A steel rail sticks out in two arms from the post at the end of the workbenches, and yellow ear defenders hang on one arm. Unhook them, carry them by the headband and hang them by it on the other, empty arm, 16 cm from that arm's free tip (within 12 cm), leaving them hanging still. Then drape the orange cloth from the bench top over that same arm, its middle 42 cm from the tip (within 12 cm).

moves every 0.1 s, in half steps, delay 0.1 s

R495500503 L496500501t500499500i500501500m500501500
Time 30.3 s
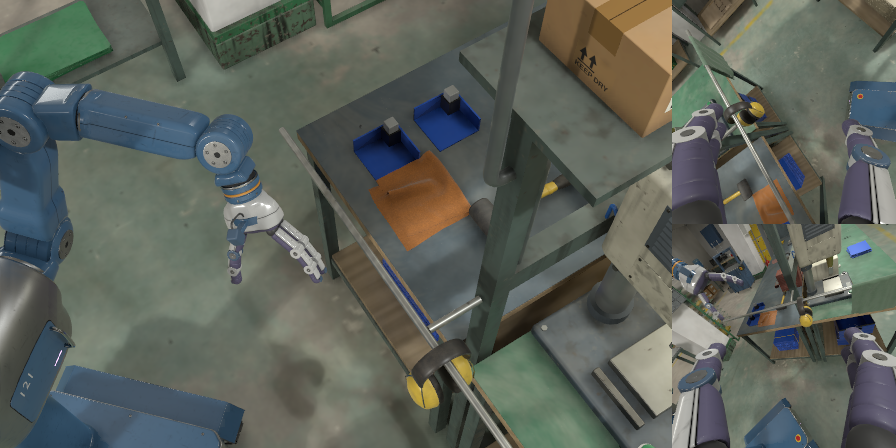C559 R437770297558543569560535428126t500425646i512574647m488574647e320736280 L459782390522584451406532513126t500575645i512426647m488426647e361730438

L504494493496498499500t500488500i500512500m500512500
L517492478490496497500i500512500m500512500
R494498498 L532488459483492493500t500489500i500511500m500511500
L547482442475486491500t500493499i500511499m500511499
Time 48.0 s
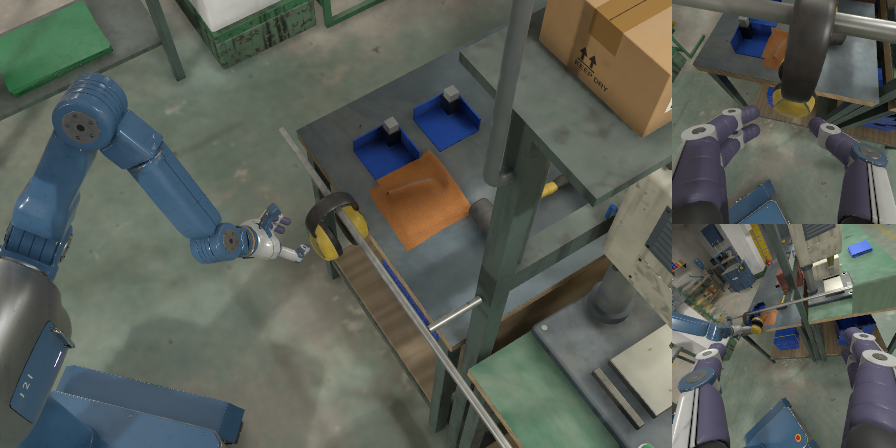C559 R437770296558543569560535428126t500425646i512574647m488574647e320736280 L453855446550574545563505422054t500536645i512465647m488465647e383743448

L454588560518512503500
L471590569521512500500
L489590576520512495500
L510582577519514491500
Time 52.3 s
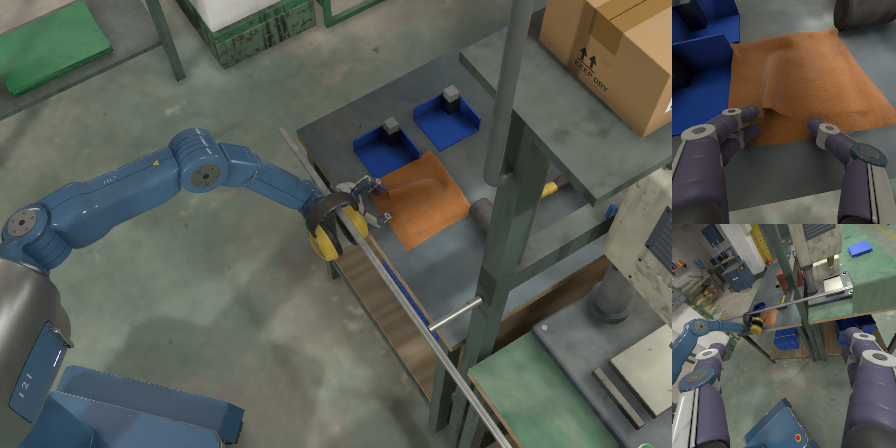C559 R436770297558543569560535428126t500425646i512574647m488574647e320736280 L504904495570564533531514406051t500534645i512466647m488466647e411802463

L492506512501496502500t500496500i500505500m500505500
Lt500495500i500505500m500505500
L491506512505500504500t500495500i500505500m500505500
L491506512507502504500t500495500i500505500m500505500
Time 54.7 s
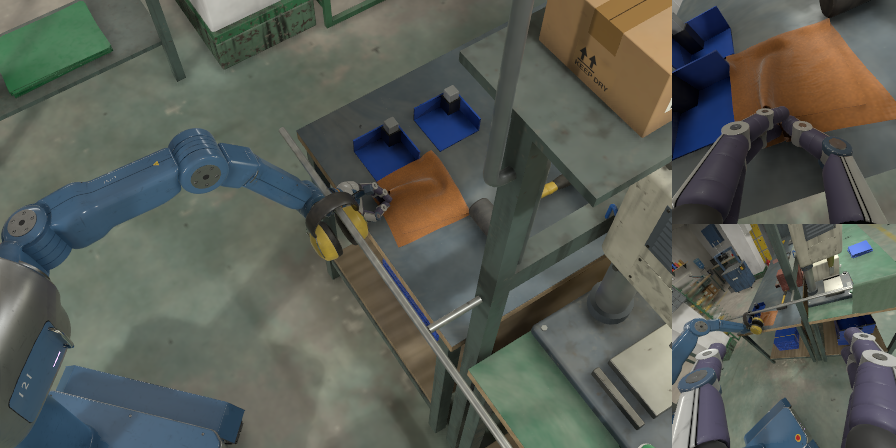C559 R436770296558543569560535428126t500425646i512574647m488574647e320736280 L504904496569563534518530407000t500506646i512497647m488490649e411802463

L477482500495498496500t500493496i500506497m500509496
L466470495494498492500t500483490i500514493m500516492
L455460492494498490500t500476485i500520490m500521489
L438458485492496490500t500482490i500515493m500516492
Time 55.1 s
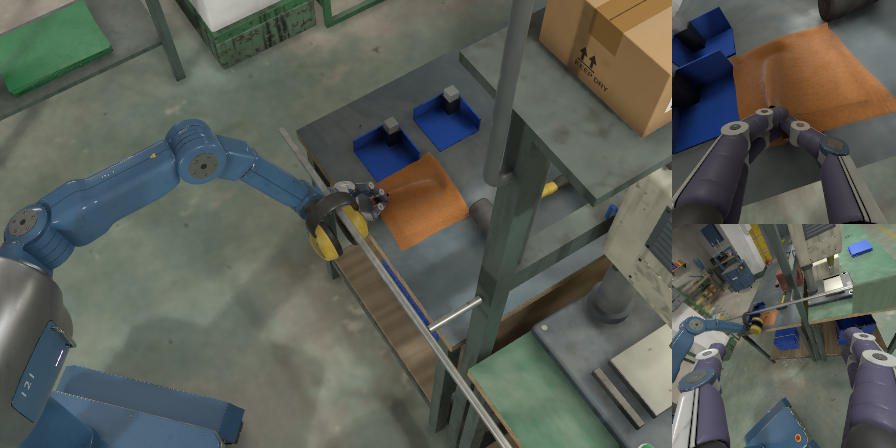C559 R437770297557543569560535428126t500425646i512574647m488574647e320736280 L499900494572562532520526406000t500503646i512499647m488494648e407795469

L429462480492494492500m500516492
L425472477494494492500t500480489i500515492m500518491
L427476478494494492500t500478487i500517491m500520490
L438480483496496493500t500476485i500519489m500522489
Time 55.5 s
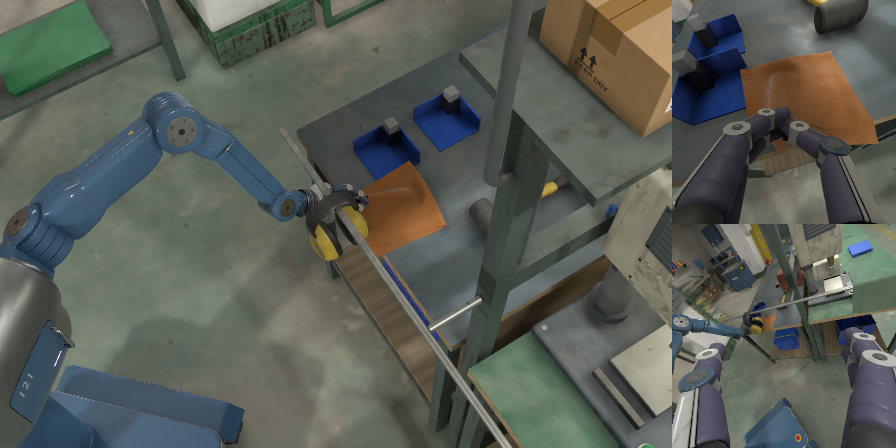C559 R437770297557543569560535428126t500425646i512574647m488574647e320736280 L487894488574559532525520405000t500503645i512499647m488494648e396790482

L453484491497496495500t500475484i500520489m500523488
L471488498t500477486i500518490m500521489
Lt500483490i500513493m500516492
Lt500488494i500509496m500512495
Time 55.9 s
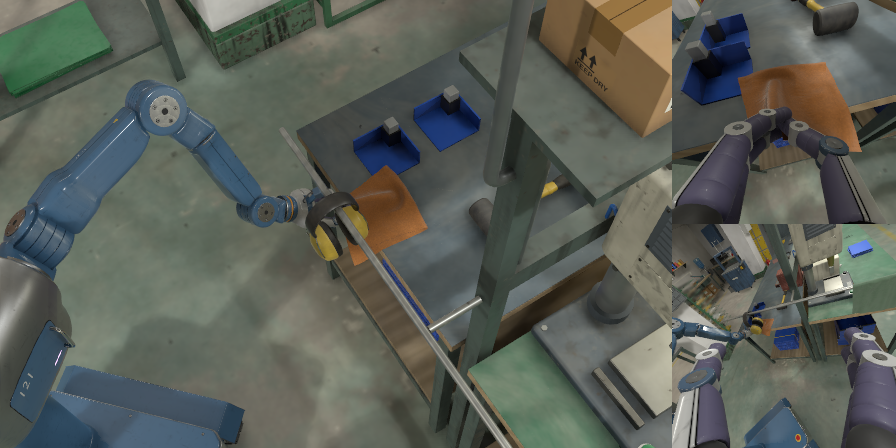C559 R437770297558543569560535428126t500425646i512574647m488574647e320736280 L480892485575558532528517405000t500503645i512500646m488494648e391790487

hold
hold
hold
hold
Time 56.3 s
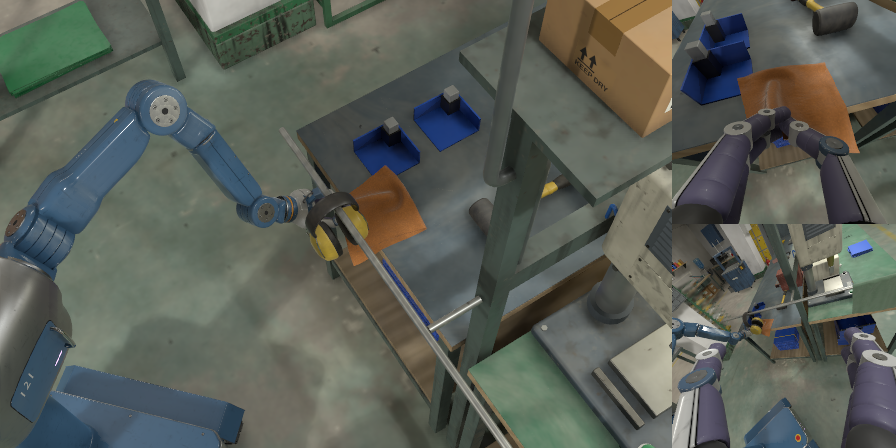C559 R437770297558543569560535428126t500425646i512574647m488574647e320736280 L480892485575558532527517405000t500503646i512499647m488494648e391790486

L474494495501496504500
L452492478499494510500
L428490461500490516500
L410488450498488522500
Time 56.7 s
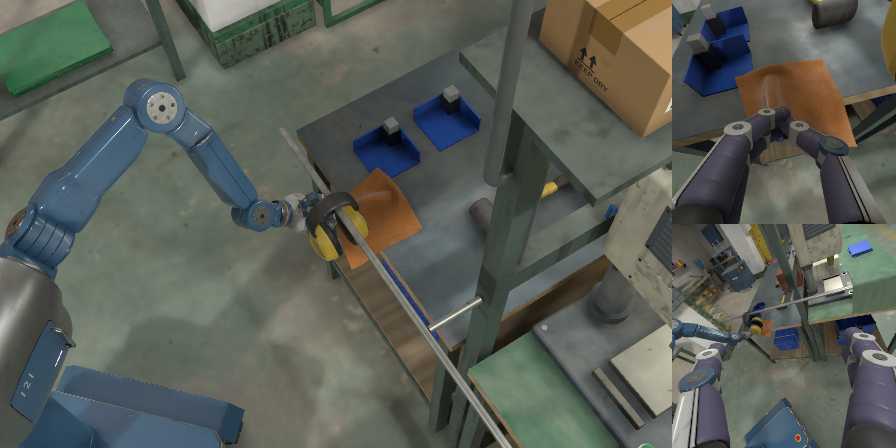C559 R437770297557543569560535428126t500425646i512574647m488574647e320736280 L471892478568564535530519407000t500503646i512499647m488495648e389789488

L403484444497488526500t500485492i500512494m500514494
L403478438495488528500t500482490i500514492m500516492
L412468434495492528500t500480488i500516491m500517491
L425454432493496525500t500478487i500517490m500519490
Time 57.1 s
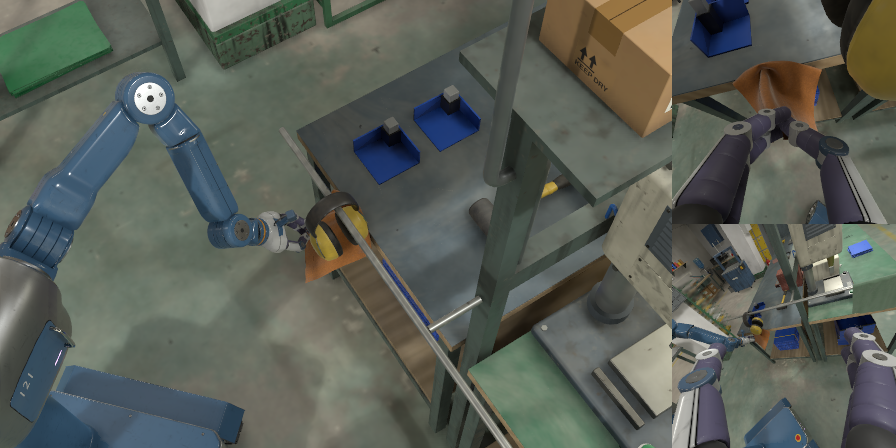C559 R437770297558543569560535428126t500425646i512574647m488574647e320736280 L455889465555575537533521408000t500503646i512500647m488495648e387783487

L451436430492500521500t500476485i500518490m500521489
L473420430491502516500t500475484i500519489m500522488
L499410435493504511500
L519404439492504506500
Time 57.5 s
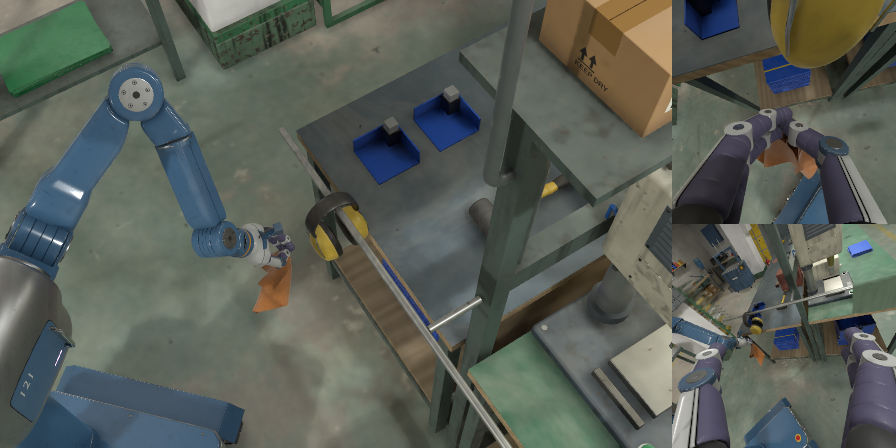C559 R437770297558543569560535428126t500425646i512574647m488574647e320736280 L450873448546583531528519406000t500503645i512501646m488495647e388764474

L533402441493504504500
L538402444493504502500
L540402445494502498500
L540406447495502496500
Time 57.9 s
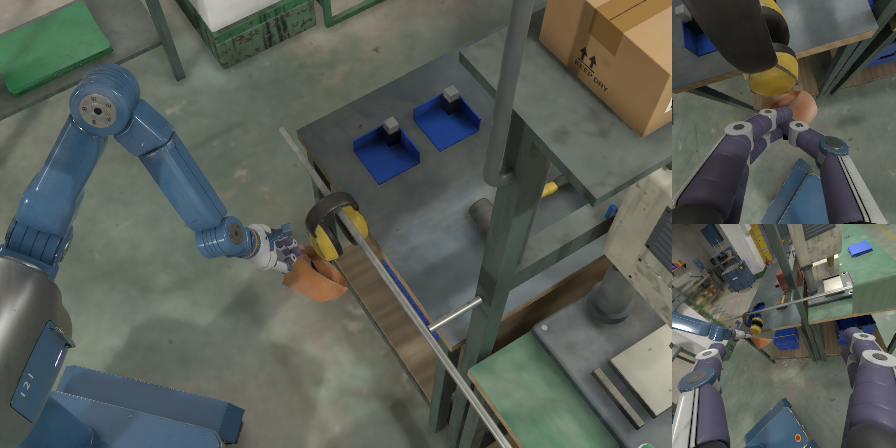C559 R437770297558543569560535428126t500425646i512574647m488574647e320736280 L457856437545585527527516405000t500503645i512501646m488495647e382743451

L537410448497502495500
L535412449498502493500
L532414451498502493500
L534410451498500493500
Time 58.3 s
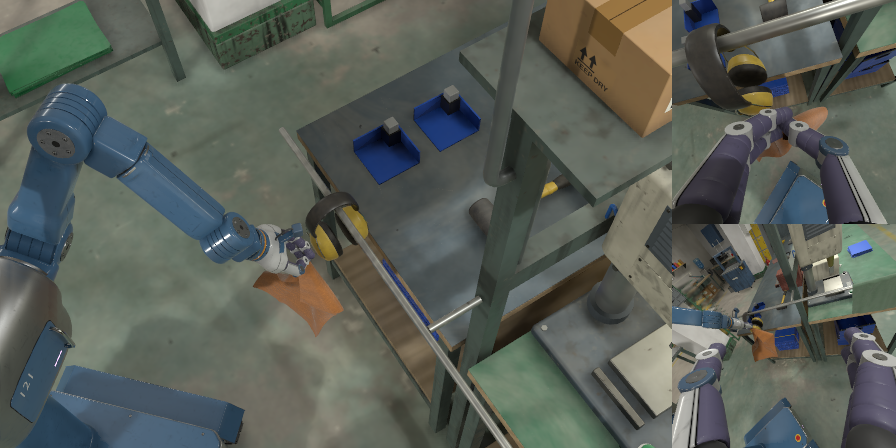C559 R437770297558543569560535428126t500425646i512574647m488574647e320736280 L466837426549583526526514405000t500503645i512501646m488495647e374734432

L536406454498500493500t500480488i500514492m500518491
L533404457497500495500t500483491i500512494m500515493
L533398463t500488494i500508496m500511495
L531394469499500498500
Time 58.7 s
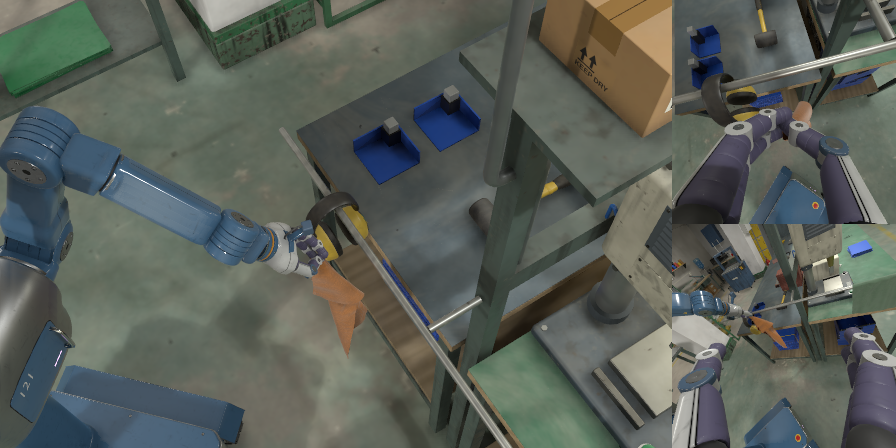C559 R437770297558543569560535428126t500425646i512574647m488574647e320736280 L474817416552581525527512404000t500503646i512500647m488495648e368732421

L529394477499502498500
L528390483496502499500
L526386488496502499500
L524386494
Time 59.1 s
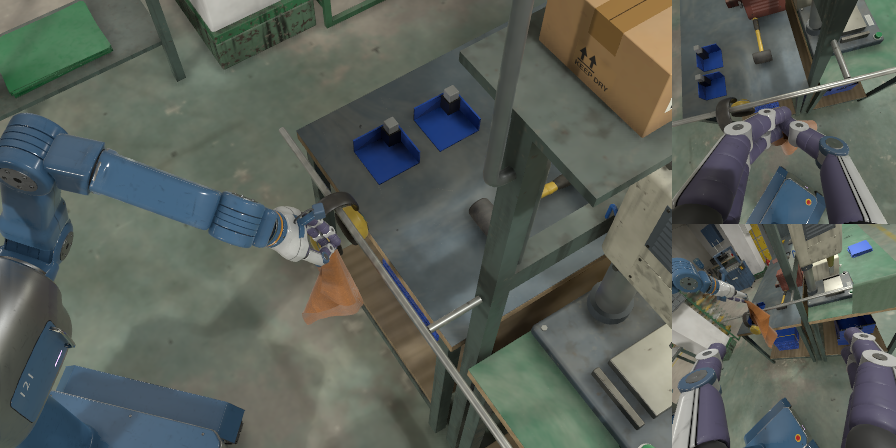C559 R437770297558543569560535428126t500425646i512574647m488574647e320736280 L481794412553582523526511404000t500503646i512500647m488495648e367731419

L523388498499504498500
L525386499497504495500t500485492i500511494m500513494
L526390503496504491500t500483491i500513493m500515493
L528388505497504487500t500480488i500515491m500517491
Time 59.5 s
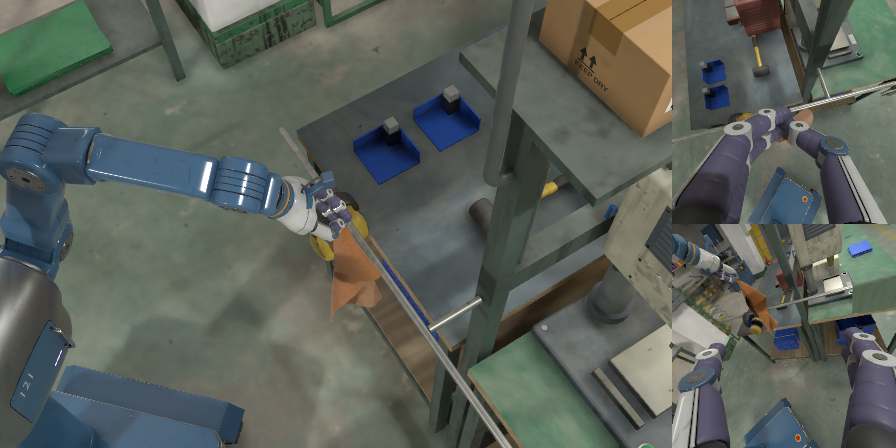C559 R437770297558543569560535428126t500425646i512574647m488574647e320736280 L488768411557580520523507403000t500503645i512500647m488495648e370733420

L534396513497506482500t500478487i500517491m500519490
L540400519498508479500t500476485i500518490m500521489
L553408527498508470500t500475484i500519489m500522488
L557422532499508466500
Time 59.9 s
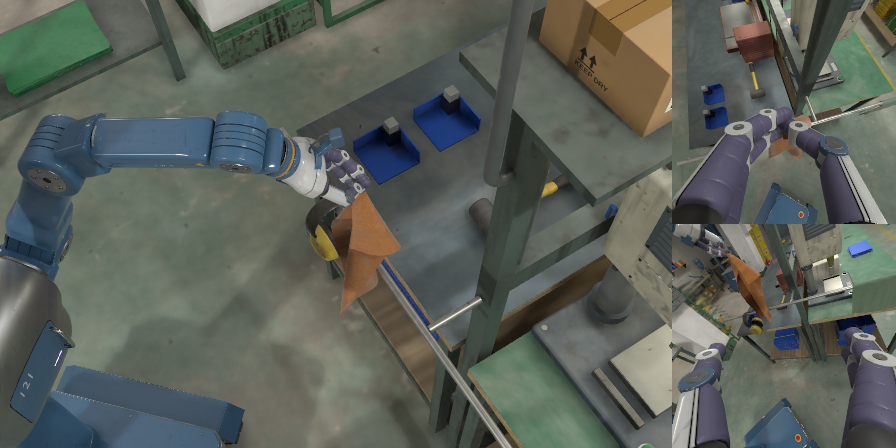C559 R437770297558543569560535428126t500425646i512574647m488574647e320736280 L497750414568572515519503402000t500502645i512501646m488495648e378736422

L562434538500508463500
L561446542500508461500
L555458540500508461500
L548468536499508465500
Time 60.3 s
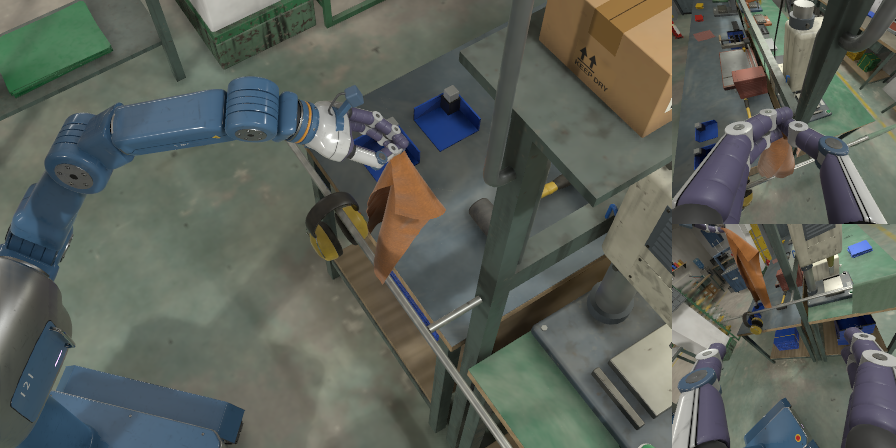C559 R437770297558543569560535428126t500425646i512574647m488574647e320736280 L512737421584553511514498401000t500502645i512501646m488495648e384740426

L534476528500506471500
L519486520500502479500
L502496509501500488500t500479487i500516491m500520489
L493500504t500484491i500512493m500516492
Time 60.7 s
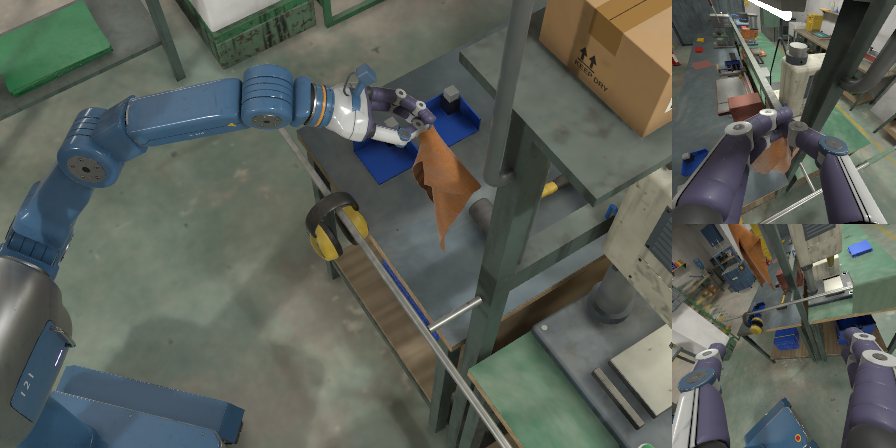C559 R437770297558543569560535428126t500425646i512574647m488574647e320736280 L519733425591540508511496401000t500502645i512501646m488495648e387742429

L487502501501500498500t500489495i500508496m500512495
hold
L487506503m500512494
hold
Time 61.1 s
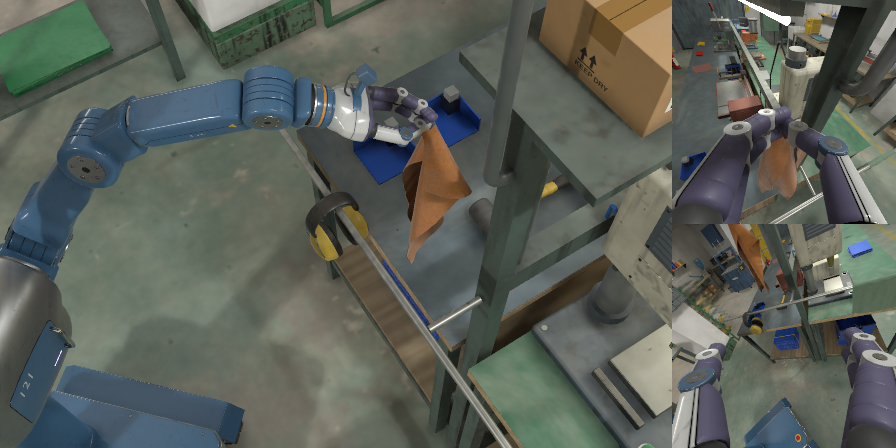C559 R437770297558543569560535428126t500425646i512574647m488574647e320736280 L519733425592539508510497401000t500502645i512499647m488494648e387742429

hold
Lt500489494
hold
hold
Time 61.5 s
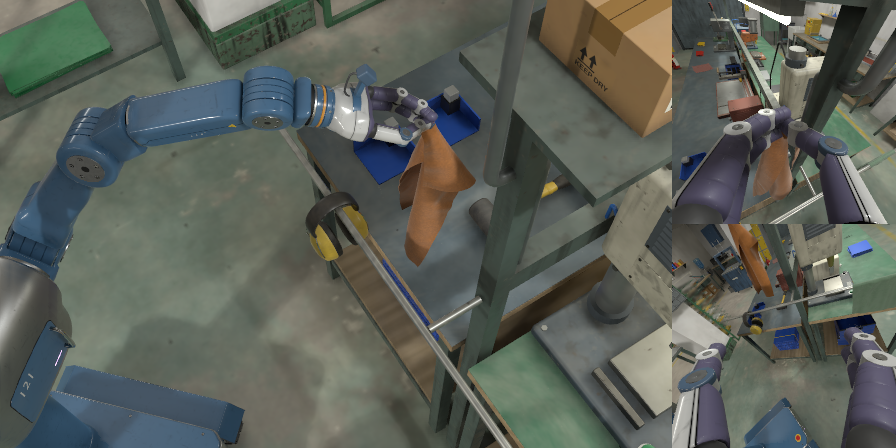C559 R437770297558543569560535428126t500425646i512574647m488574647e320736280 L519732425592539508510497401000t500502645i512499647m488494648e386741429

L487506503
hold
hold
hold
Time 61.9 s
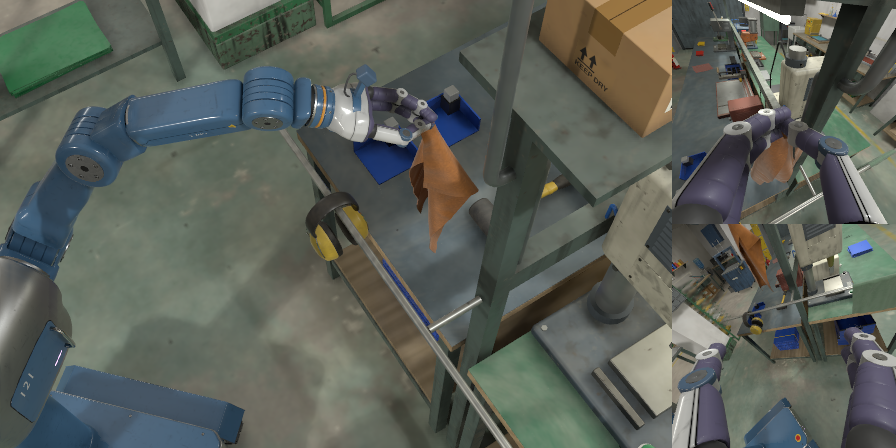C559 R437770297558543569560535428126t500425646i512574647m488574647e320736280 L519733425592539508510497401000t500502645i512499647m488494648e386741429

hold
hold
hold
L487526501501498504500
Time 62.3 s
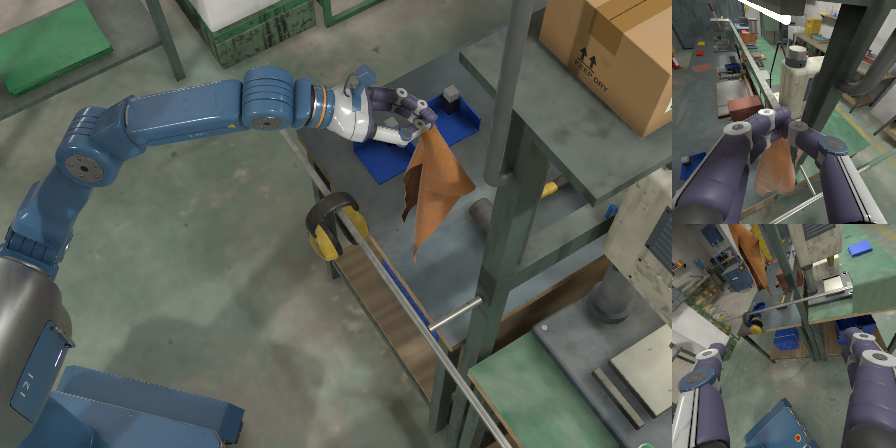C559 R437770297558543569560535428126t500425646i512574647m488574647e320736280 L519733425592539508510497401000t500502645i512499647m488494648e386741429

L485550500501496511500
L486576498501494519500
L486594498502492523500
L486608498501492525500
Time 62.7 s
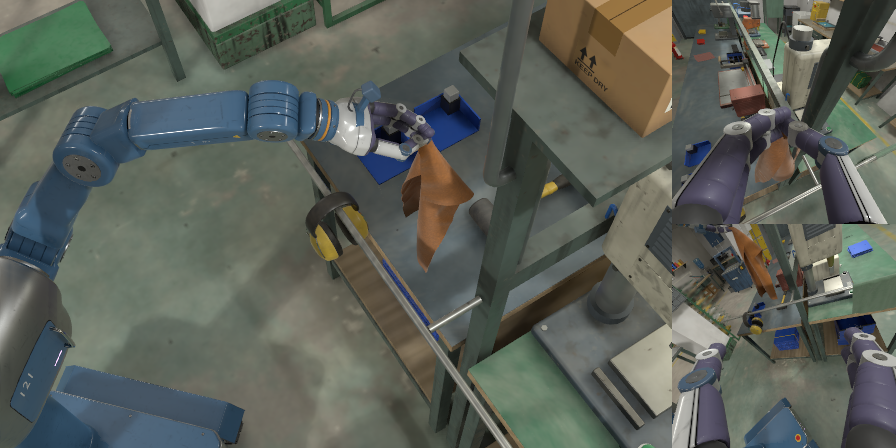C559 R437770297558543569560535428126t500425646i512574647m488574647e320736280 L518747424586550512514499401000t500502645i512499647m488495648e386741428

L486610498502492523500
L484612498502492523500
L481612495502492523500
L470608488502494523500
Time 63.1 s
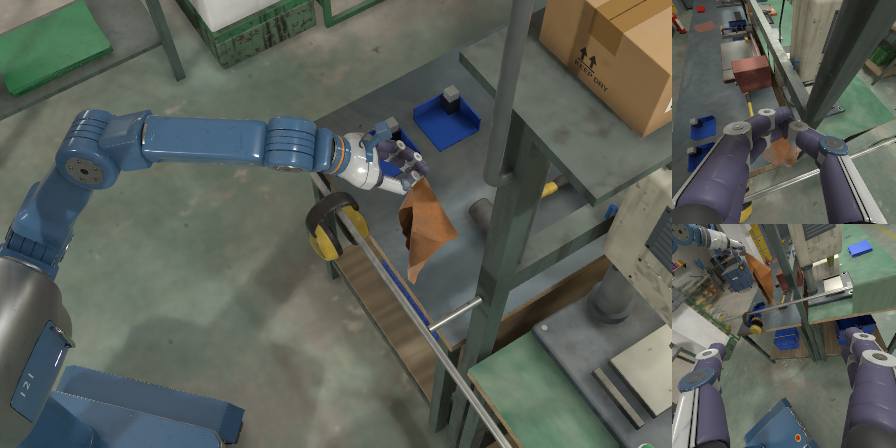C559 R437770297558543569560535428126t500425646i512574647m488574647e320736280 L516770423576563517519503402000t500502645i512499647m488495648e387742427

L460598481502494521500
L443584472501494519500t500487493i500511494m500512494
L431568464500496516500t500485492i500512494m500514493
L422552458500496515500t500487493i500510495m500512494
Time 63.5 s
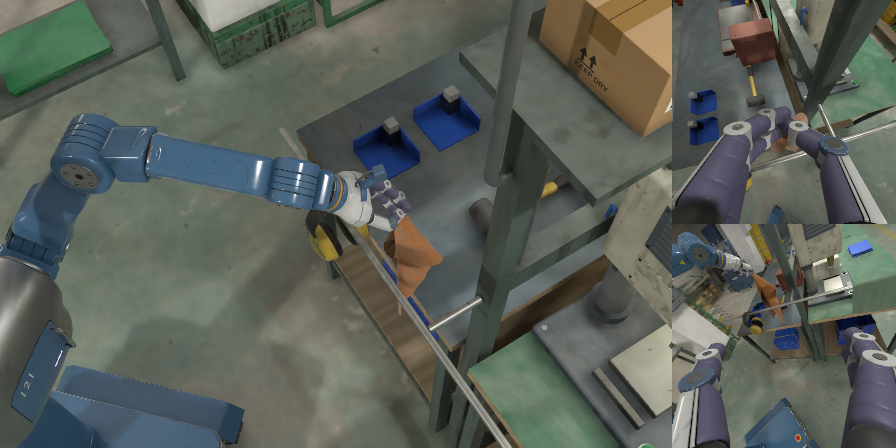C559 R437770297557543569560535428126t500425646i512574647m488574647e320736280 L506789417566572520522507403000t500502645i512500647m488495648e383739424

L417540454499498510500t500485492i500512494m500514493
L416538452500498508500t500482490i500514493m500516492
L414538451500498508500t500480488i500516491m500518490
L417544454498498508500t500478486i500517490m500520489
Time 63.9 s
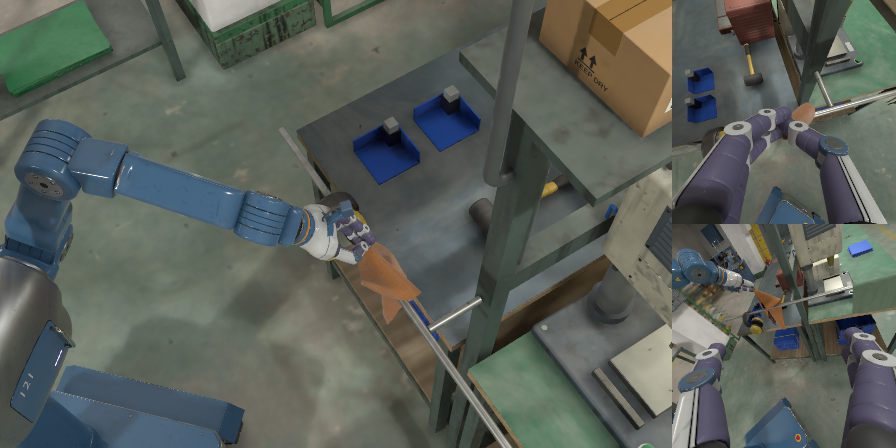C559 R437770297557543569560535428126t500425646i512574647m488574647e320736280 L490798408561576521523509403000t500502645i512500646m488495647e372734416

L420550457498500506500t500476484i500519489m500522488
L428562461498500506500
L437570464496500505500
L446580471496500505500
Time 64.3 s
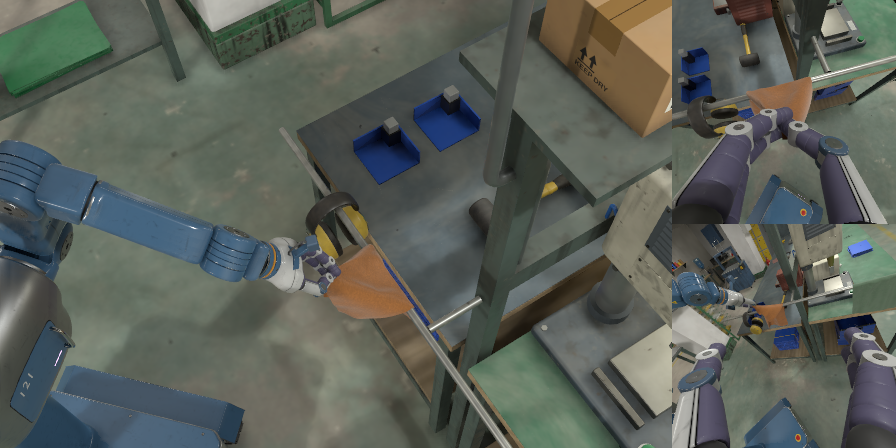C559 R437770297558543569560535428126t500425646i512574647m488574647e320736280 L474813399559578521524508403000t500502645i512502646m488495647e363733406

L455588475496500505500
L467592483496500507500t500476485
L478596490497500510500t500478487i500516491m500520490
L488600497497500510500t500479487i500515491m500519490
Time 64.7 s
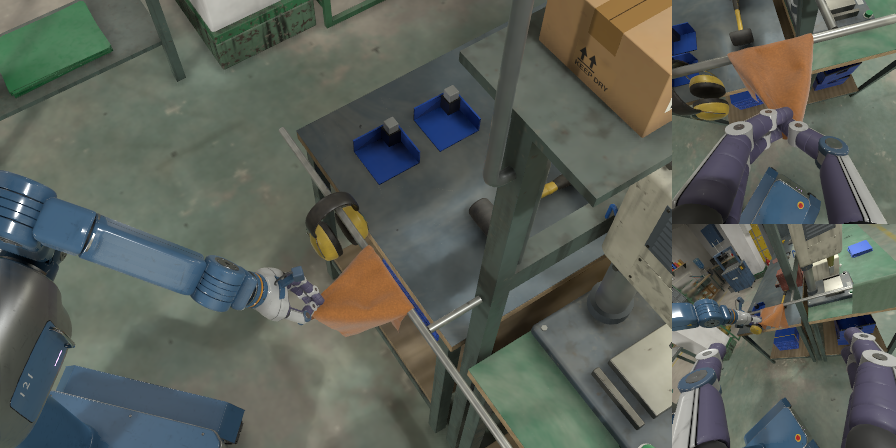C559 R437770297558543569560535428126t500425646i512574647m488574647e320736280 L469830396555581520524507403000t500502645i512502646m488495647e365737397

L499600502499500510500t500485492i500510495m500514493
L511598507501500511500t500489494i500508496m500511495
L522592510504500509500i500508496
L534588520504500507500t500487493i500510495m500512494
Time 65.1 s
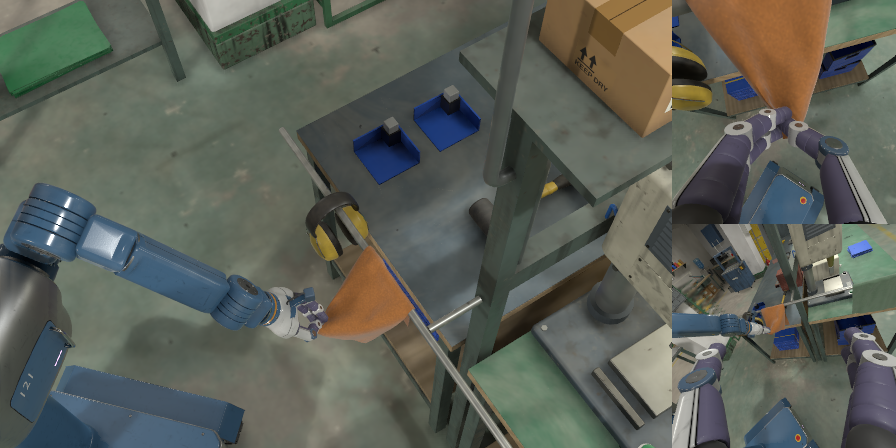C559 R437770297558543569560535428126t500425646i512574647m488574647e320736280 L472850397549585521524510403000t500502645i512500647m488495647e380744396

L544584529505500505500t500485492i500512494m500514493
L553574535504498501500t500482490i500514493m500516492
L556564538504498499500t500480488i500515491m500518491
L542544534t500478486i500517490m500520489
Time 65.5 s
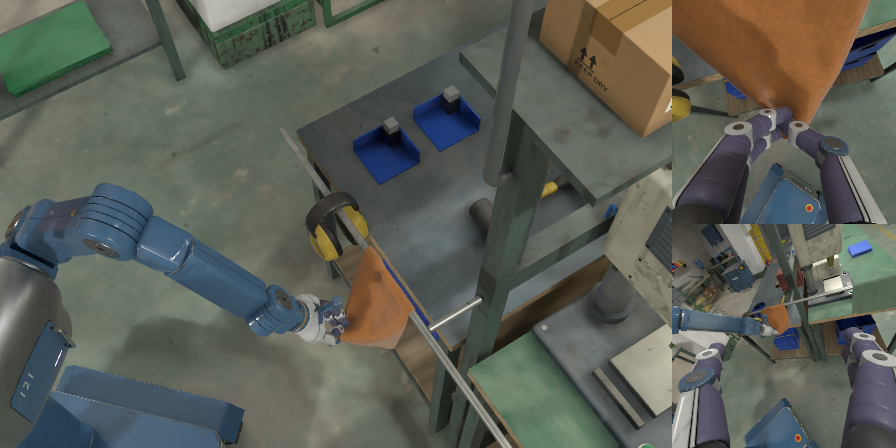C559 R437770297558543569560535428126t500425646i512574647m488574647e320736280 L484868404546586524524514404000t500502645i512501646m488495647e397756403

L530528527503500497500t500476484i500518489m500522488
L512510516
Lt500481489i500514492m500518491
Lt500487493i500509495m500513494
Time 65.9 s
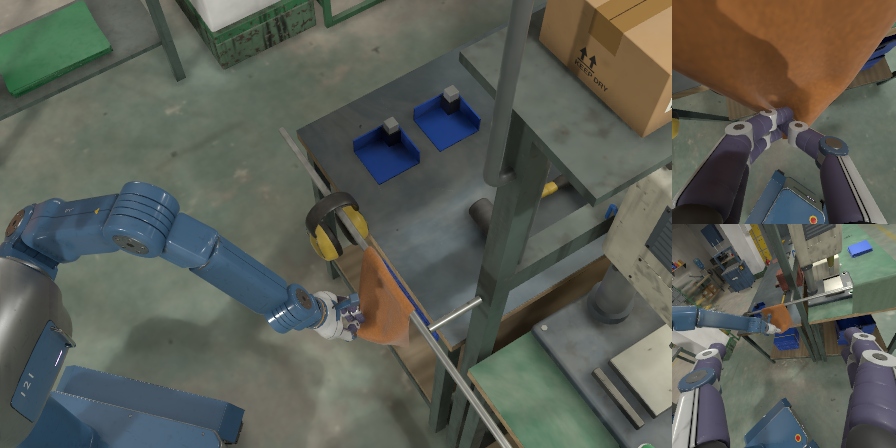C559 R437770297558543569560535428126t500425646i512574647m488574647e320736280 L487871406547585525524514404000t500502645i512501646m488495647e402760407

Lt500489494i500507496m500511495
L495500503
L495500503
Lt500488494i500509496
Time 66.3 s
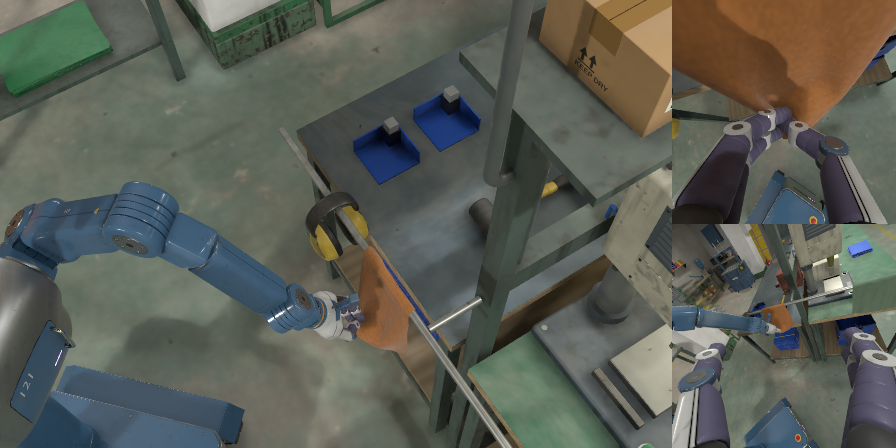C559 R437770297558543569560535428126t500425646i512574647m488574647e320736280 L487871406547585525524514404000t500502645i512500646m488495647e402760407

L498498501
hold
hold
hold
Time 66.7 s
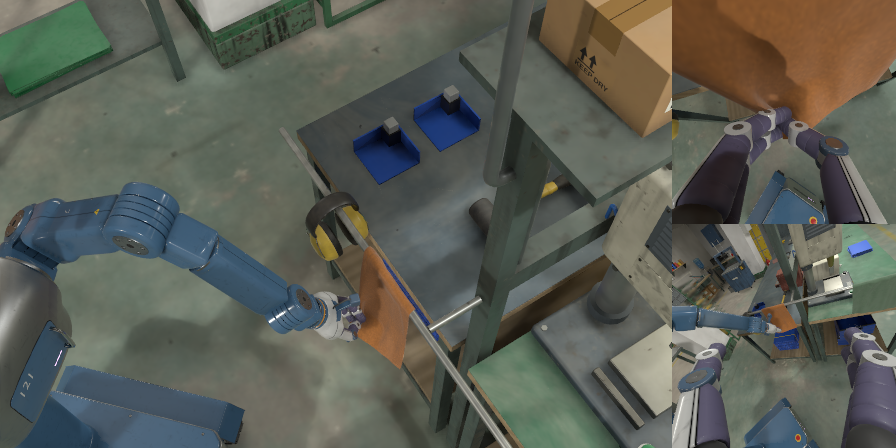C559 R437770297558543569560535428126t500425646i512574647m488574647e320736280 L488871406547585525524515404000t500502645i512500647m488495647e402760406

hold
hold
hold
L493498502
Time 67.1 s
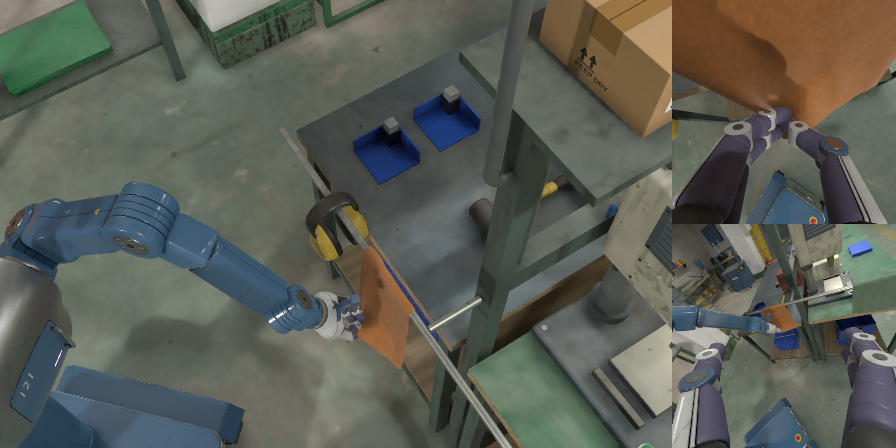C559 R437770297558543569560535428126t500425646i512574647m488574647e320736280 L488871406547585525524515404000t500502645i512500647m488495647e402760406

L491498502t500494496i500503497m500506496
L490500499t500510500i500488500m500491499
L488500499t500521501i500478501m500482500
L488500499t500527501i500474501m500475500
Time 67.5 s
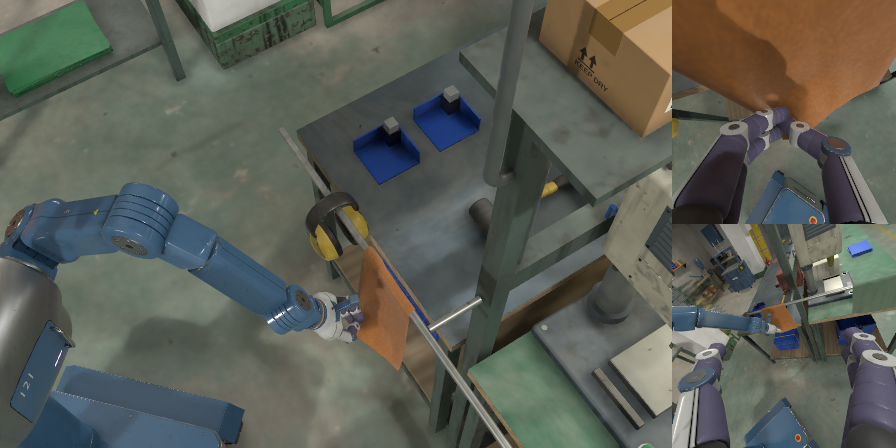C559 R437770297558543569560535428126t500425646i512574647m488574647e320736280 L487871405547585525524515404003t500510645i512491646m488488647e402760406

L485496500t500523500i500479500m500480500
L475486499501500498500t500512500i500487500m500489500
L459472497
L439458496i500497500m500499500
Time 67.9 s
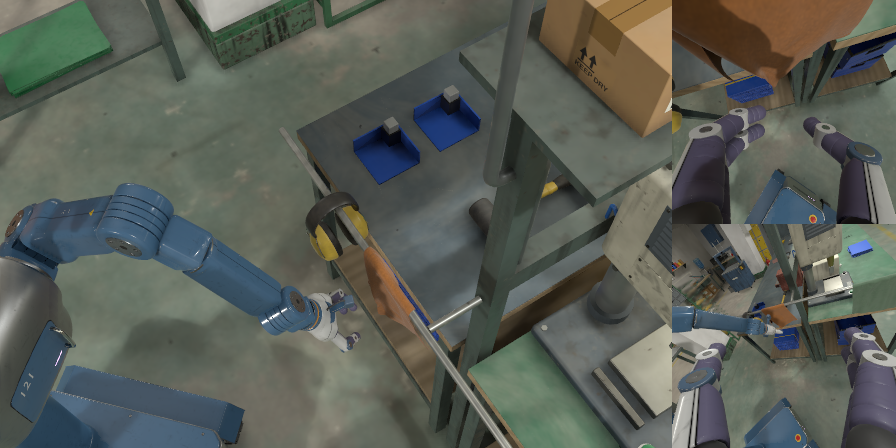C559 R437770297557543569560535428126t500425646i512574647m488574647e320736280 L483868405548584525524515404044t500531645i512471647m488470647e398756404

L422446495499502496500
L417442494498502493500
L423446493498502493500
L437458495497502495500
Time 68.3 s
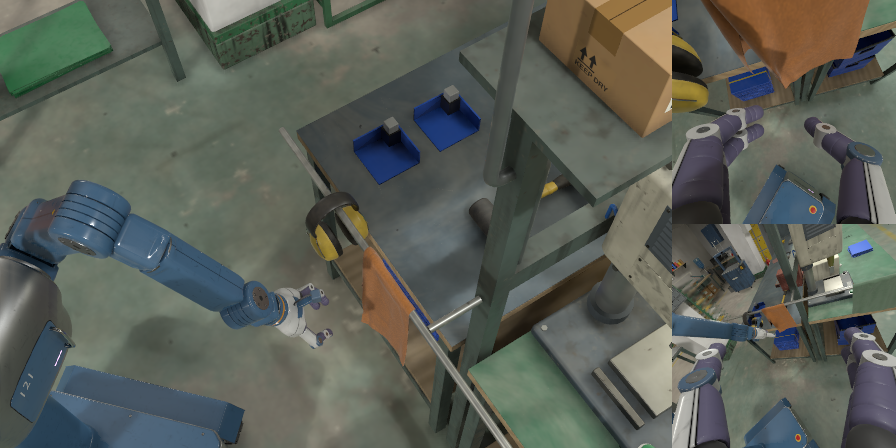C559 R437770297557543569560535428126t500425646i512574647m488574647e320736280 L466856403552582523524512404045t500532646i512470647m488470647e382745398

L454472500499502498500
L475486501
hold
hold
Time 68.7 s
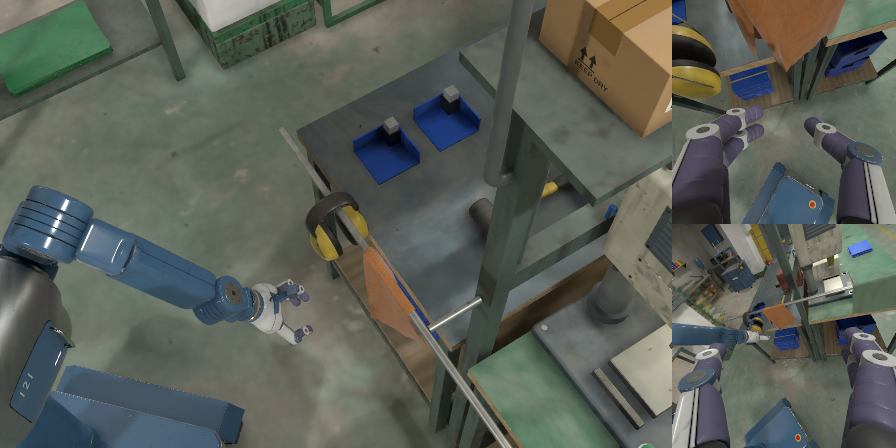C559 R437770297558543569560535428126t500425646i512574647m488574647e320736280 L462853403552582523523512403045t500532646i512469647m488470647e375742395

hold
hold
hold
hold
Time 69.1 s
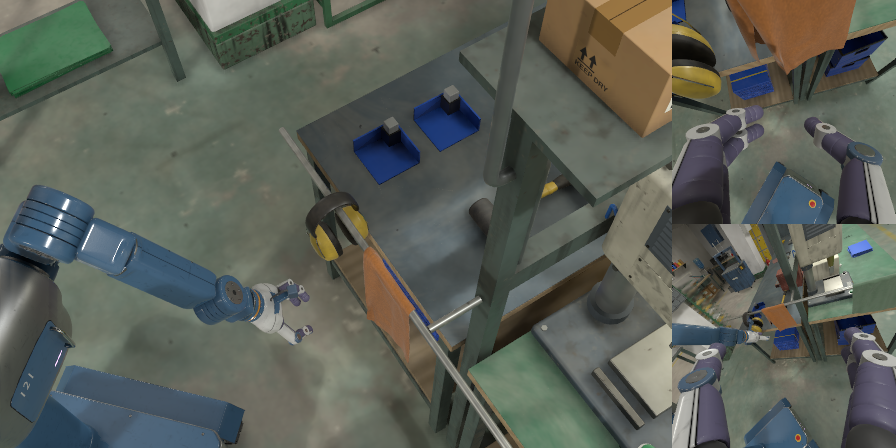C559 R437770297558543569560535428126t500425646i512574647m488574647e320736280 L462853403552582523523512403045t500532646i512469647m488470647e375742395

hold
hold
hold
hold
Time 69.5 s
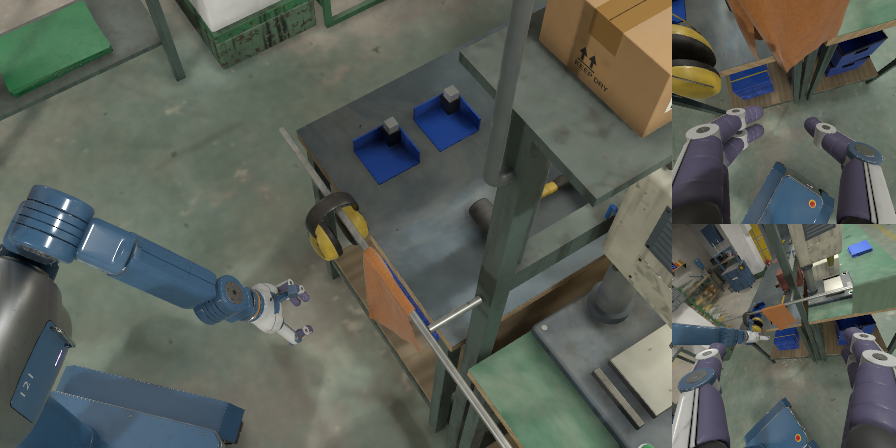C559 R437770297558543569560535428126t500425646i512574647m488574647e320736280 L462853403552582523523512403045t500532646i512469647m488470647e375742395

hold
hold
hold
hold
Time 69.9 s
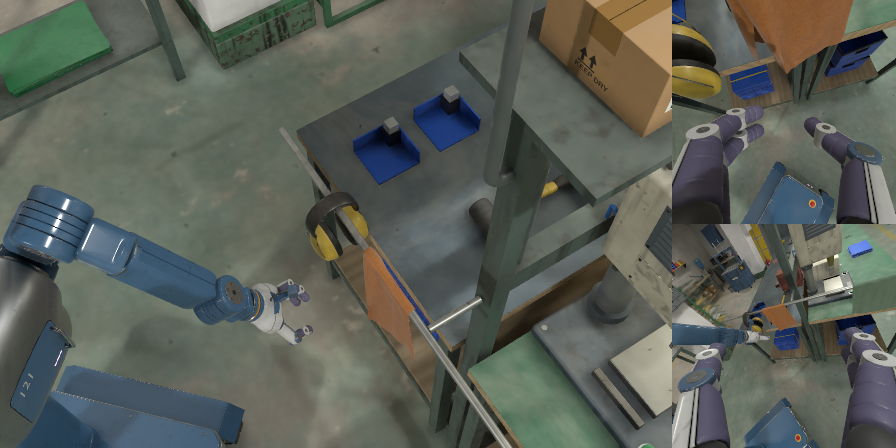C559 R437770297558543569560535428126t500425646i512574647m488574647e320736280 L462853403552582523523512403045t500532646i512469647m488470647e375742395

hold
hold
hold
hold
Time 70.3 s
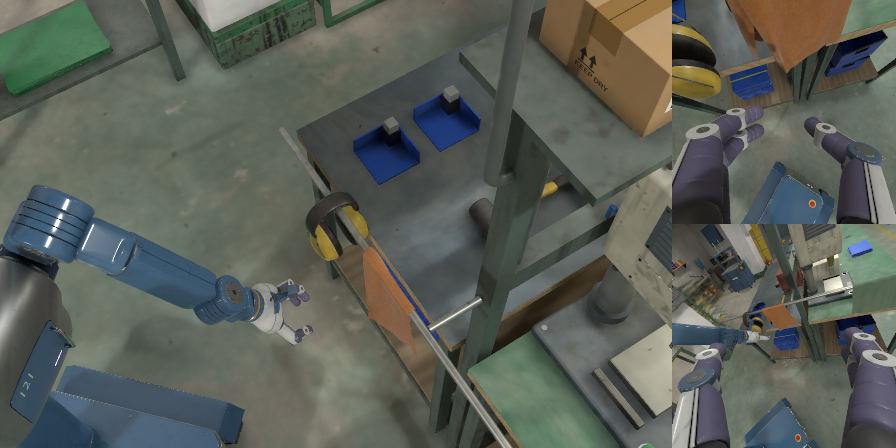C559 R437770297558543569560535428126t500425646i512574647m488574647e320736280 L462853403552582523523512403045t500532646i512469647m488470647e375742395

hold
hold
hold
hold
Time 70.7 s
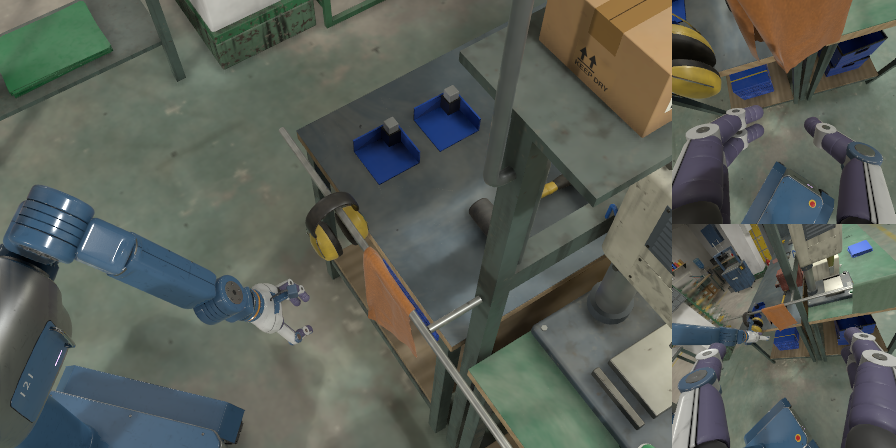C559 R437770297558543569560535428126t500425646i512574647m488574647e320736280 L462853403552582523523512403045t500532646i512469647m488470647e375742395

hold
hold
hold
hold
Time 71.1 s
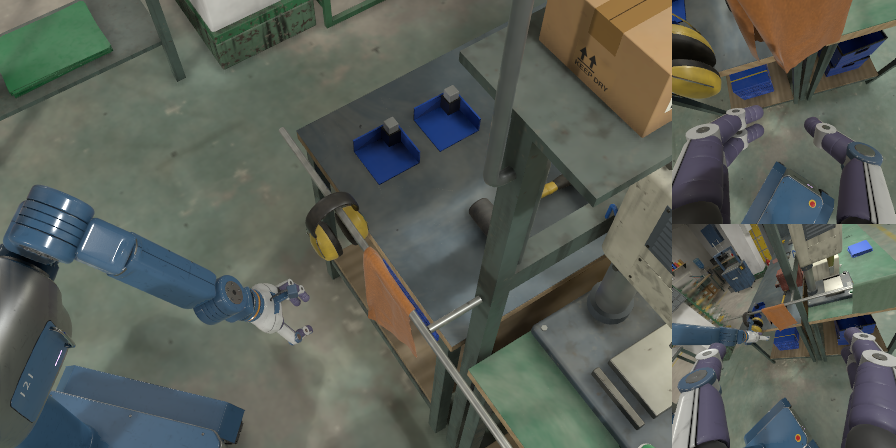C559 R437770297558543569560535428126t500425646i512574647m488574647e320736280 L462853403552582523523512403045t500532646i512469647m488470647e375742395

done
